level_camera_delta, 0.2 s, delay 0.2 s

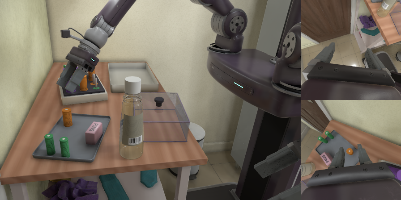R -249 303 716, -45 75 -48, -73 0 68, 41. L 224 310 321, -68 73 10, 26 11 96, 94. Camera 440, 2 43 90, 100 -5 0

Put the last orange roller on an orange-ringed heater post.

R499537481499493500500 L500500500500500500500
